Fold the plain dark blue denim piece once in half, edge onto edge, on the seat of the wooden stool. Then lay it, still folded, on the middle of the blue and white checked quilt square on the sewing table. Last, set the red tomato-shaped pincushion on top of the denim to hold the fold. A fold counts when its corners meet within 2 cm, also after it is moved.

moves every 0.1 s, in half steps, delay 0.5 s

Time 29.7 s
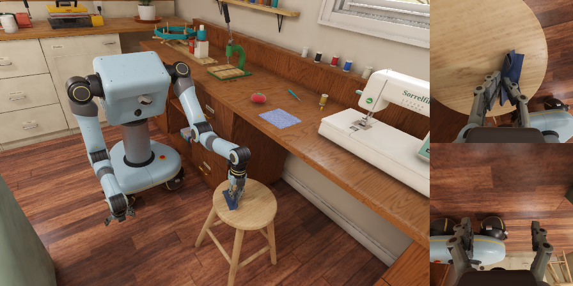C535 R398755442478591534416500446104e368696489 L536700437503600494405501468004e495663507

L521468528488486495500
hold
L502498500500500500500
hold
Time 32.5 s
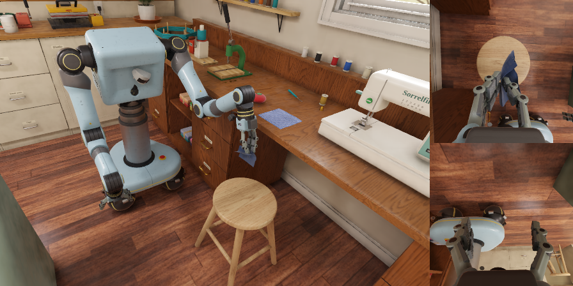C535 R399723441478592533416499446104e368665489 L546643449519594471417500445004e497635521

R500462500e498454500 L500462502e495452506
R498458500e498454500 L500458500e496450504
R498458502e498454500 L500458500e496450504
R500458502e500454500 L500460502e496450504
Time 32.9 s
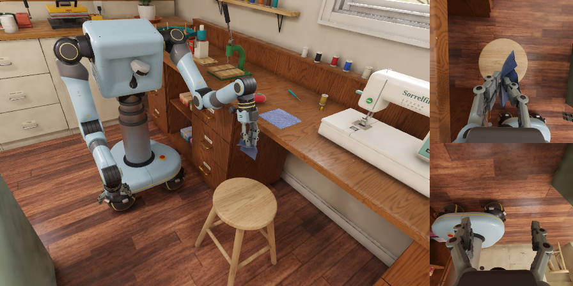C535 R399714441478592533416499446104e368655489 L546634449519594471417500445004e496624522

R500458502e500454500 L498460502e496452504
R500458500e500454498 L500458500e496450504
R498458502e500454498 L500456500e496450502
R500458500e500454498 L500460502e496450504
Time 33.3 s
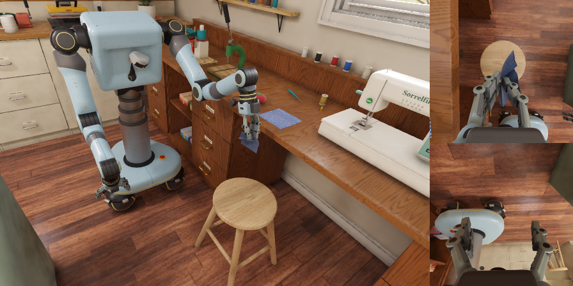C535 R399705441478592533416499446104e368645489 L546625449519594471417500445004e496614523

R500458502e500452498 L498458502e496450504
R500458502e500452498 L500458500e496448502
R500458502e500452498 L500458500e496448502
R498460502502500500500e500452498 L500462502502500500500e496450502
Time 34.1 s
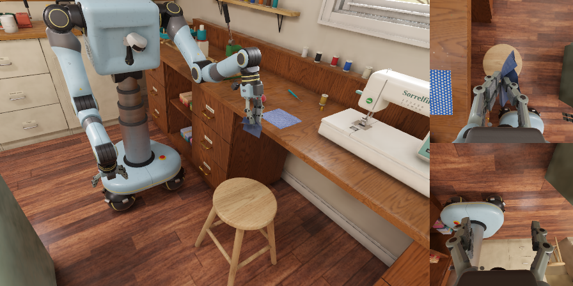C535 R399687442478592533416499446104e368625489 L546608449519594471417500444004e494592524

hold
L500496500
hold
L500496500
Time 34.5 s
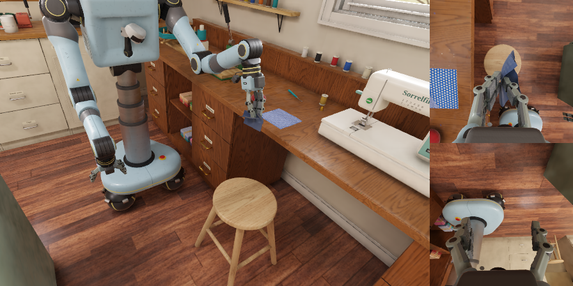C535 R398680442478591534416500446104e368615488 L546602449519594471417500445004e493582525

hold
L505498507502498502500
L521500528503496506500
L539502552505494513500
L555508572507492515500
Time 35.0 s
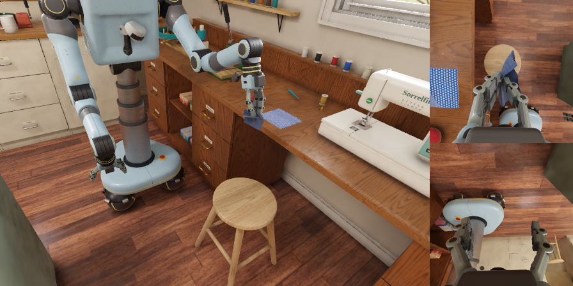C535 R398680442478591534416500446104e368613489 L546601449519594472417500445004e493580526

L566512581507492515500
L570518583507492515500
R500498500 L570524581507492513500
L567534575509492513500
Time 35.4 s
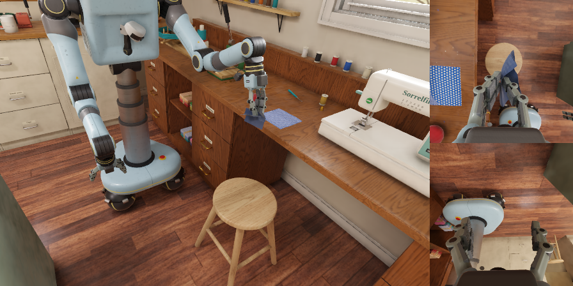C535 R398680442478591534416500446104e368613489 L549601453517595473418498443004e495579527

L564542567507494513500
L559542556503496506500
L553540549
L548536543
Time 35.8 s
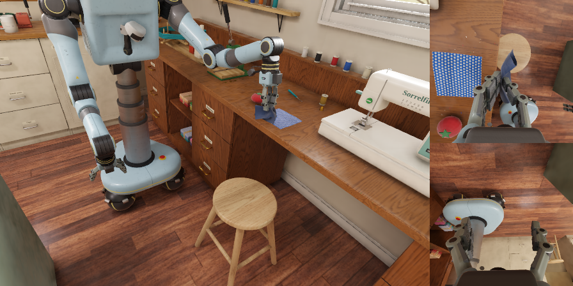C535 R398680442478591534416500446104e368613489 L563605470507597479422492438004e506577536

L544532539
L537526532
L529518527
L520510518
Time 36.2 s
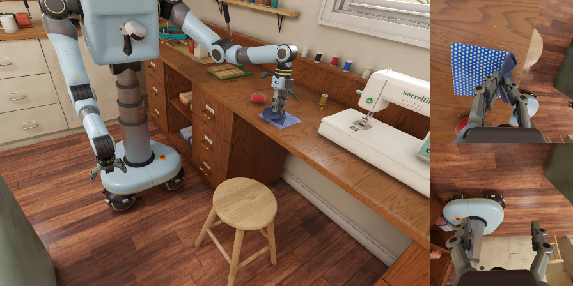C535 R398680442478591534416500446104e368613488 L576614483501599483425489435004e515572543

L515504512500500500512
L511502509
L509496509500500498523
L509490509
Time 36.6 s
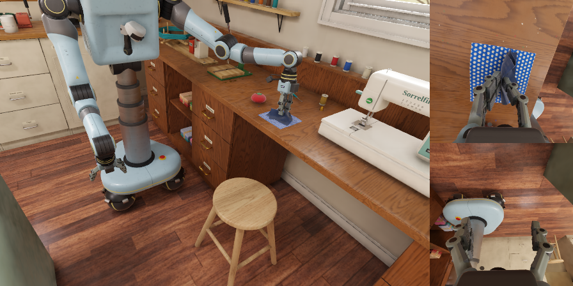C535 R398680442478591534416500446104e368613488 L585621491501598483425489435004e519569546

L507482509500498500514
L506462505
L504454502500500500500
L502468502
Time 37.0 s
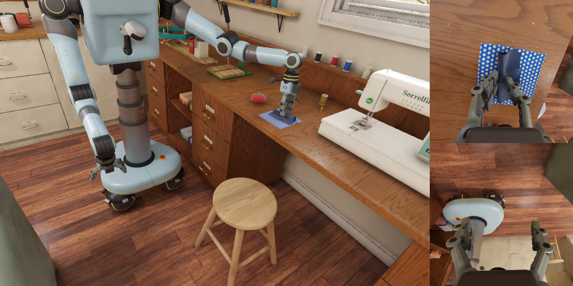C535 R398680442478591534416500446104e368613488 L588622493501598483425489435018e521565546

hold
hold
L477520486510492501484
L459536472518486502500
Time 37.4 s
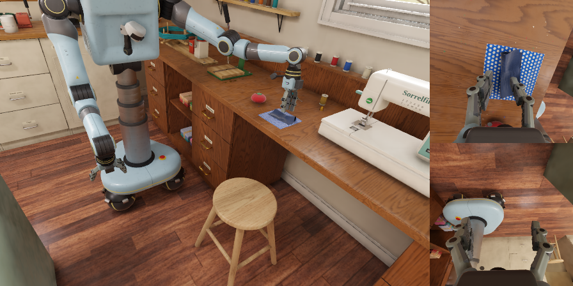C535 R398680442478591534416500446104e368613488 L590617495501598482425489434036e522564547

L466540477514490501500
L487530493506498501500
L498518504500510500500
L498506504498520500500
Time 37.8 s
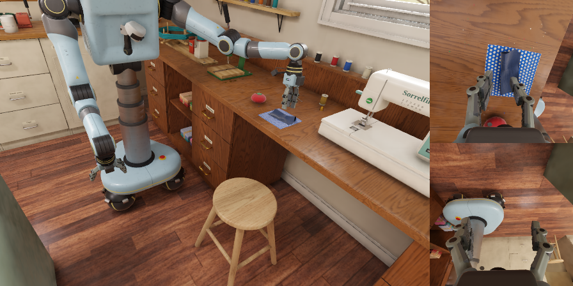C535 R398680442478591534416500446104e368613488 L590615495502599483426490434036e522563548

L497500506500522500500
L497498506500522500500
L499498506500522500500
L499498506500518500500
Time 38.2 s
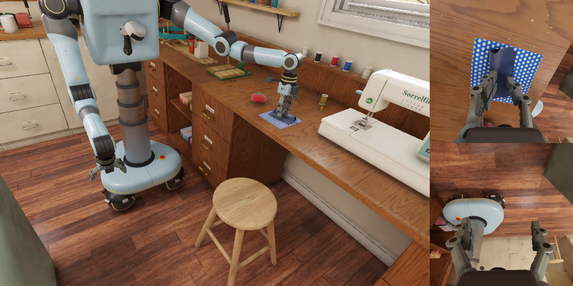C535 R398680442478591534416500446104e368613488 L584622491501600492429495430020e519564542

L500488504500510500500
L498478502500504500500
L500468500
L500466500
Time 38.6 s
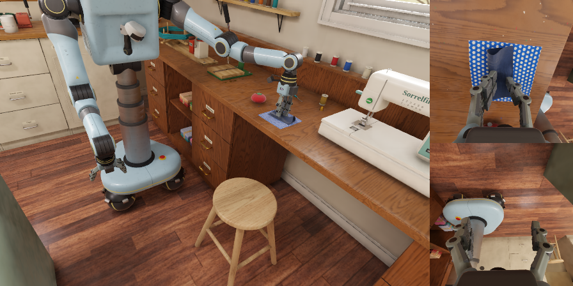C535 R398680442478591534416500446104e368613488 L584623492500600491418495442020e519565543

L500476500
hold
hold
L496518504506486503500
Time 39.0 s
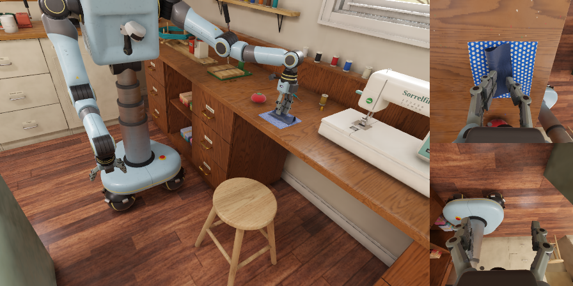C535 R398680442478591534416500446104e368613488 L584620493499600491415495448020e519565544

L491534505510474503500
L492534503508480501500
L496524502504494500500
L500514504500508500500
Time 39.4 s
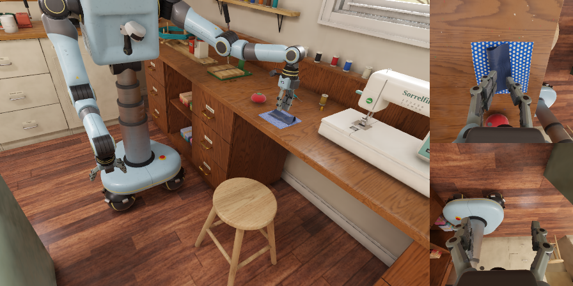C535 R398680442478591534416500446104e368613488 L584616493499600491415495448020e519564544

L501504506500518500500
L501500508500522500500
L499498506500520500500
L499500506500518500500
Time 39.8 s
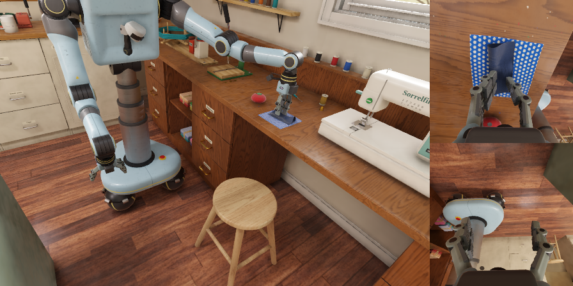C535 R398680442478591534416500446104e368613488 L583622493499600497422497438020e519564542

L501496506500518500500
L500488504
L500476502500504500500
L500468502
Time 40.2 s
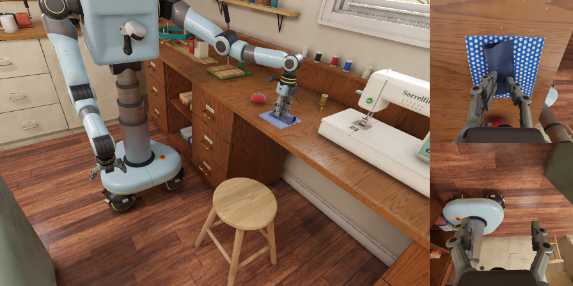C535 R398680442478591534416500446104e368613488 L583623495498600497415497448020e519563542

L500464500
L500476500
hold
L500498502
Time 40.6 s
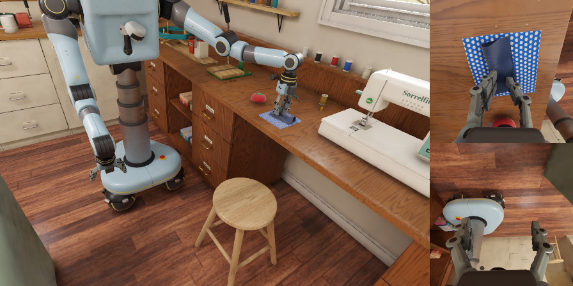C535 R398680442478591534416500446104e368613488 L583622495498600497410497456020e519564543

hold
L498496502498498500505
L495486508498486498500
L492476515497472494520
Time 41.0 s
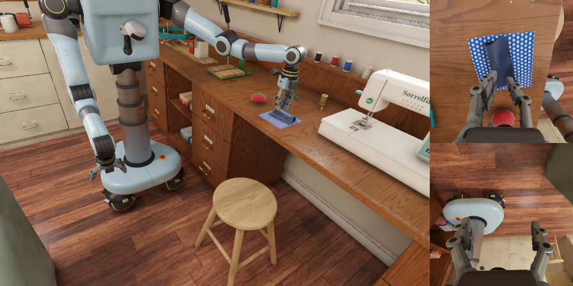C535 R398680442478591534416500446104e368613488 L583616495498600497410497457020e519563543

L485472531497466494500
L476476544497466494528
L473482552495466493500
L471488553495466493526
L469490553496466496500
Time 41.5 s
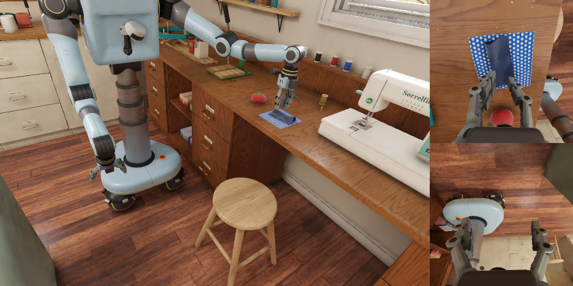C535 R398680442478591534416500446104e368613488 L583615496499600496412497453025e519566545

L469494553496468496529
L469498553496476498500
L470500555498488500520
L470502555500496502500
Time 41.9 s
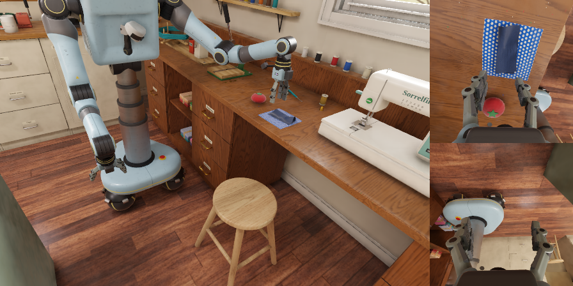C535 R398680442478591534416500446104e368613488 L579610504506600493426500432059e518579557

L471506553
L473508548
L478508540
L486504523
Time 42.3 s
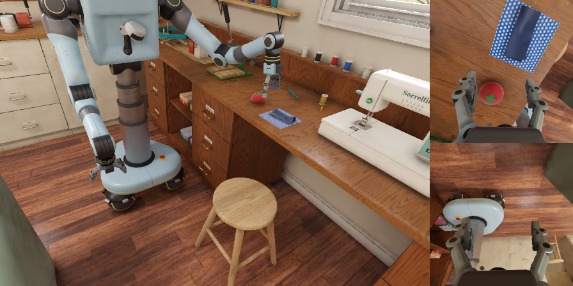C535 R398680442478591534416500446104e368613488 L572608515512599492443500418095e518587574

hold
L500500502
hold
L500502502
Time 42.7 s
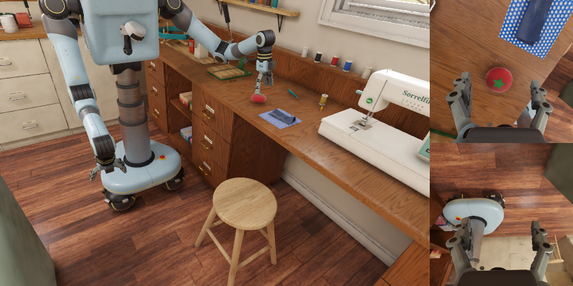C535 R398680442478591534416500446104e368613488 L566610526512599492444500417104e518586591

L498516500
L494534497500500500496
L494546499
L496548500500498500494
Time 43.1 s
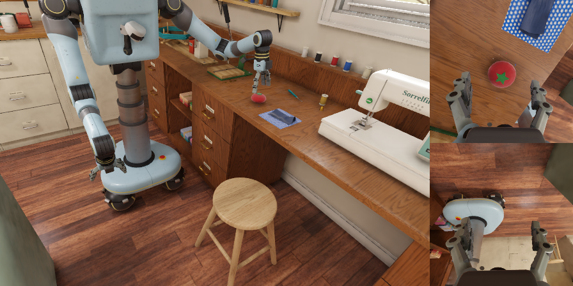C535 R398680442478591534416500446104e368613488 L564610529512599492444500417104e519585596

L498540500
L498528500
L498514502
hold
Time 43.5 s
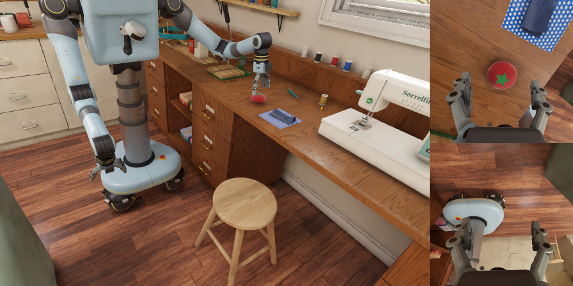C535 R398680442478591534416500446104e368613488 L564614529511599492444500417104e517587596

L500498500
L500498500500500500465
hold
hold
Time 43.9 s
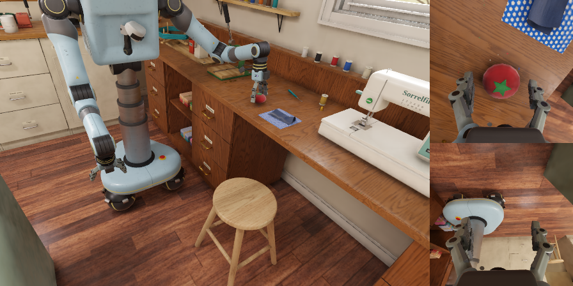C535 R398680442478591534416500446104e368613488 L563623529511599493445500416098e515590597

hold
hold
hold
L500496500
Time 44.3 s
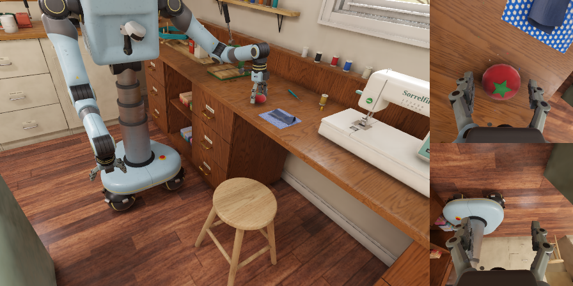C535 R398680442478591534416500446104e368613488 L563623529511599492445500416095e514590597

L500480496
L503460492
L510450481
L517454472
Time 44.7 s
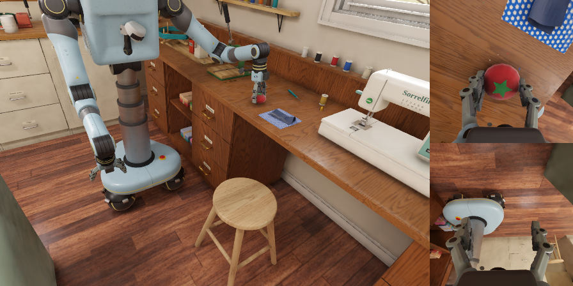C535 R398680442478591534416500446104e368613488 L563623529511599492445500416064e514590597

L512472477
hold
hold
hold
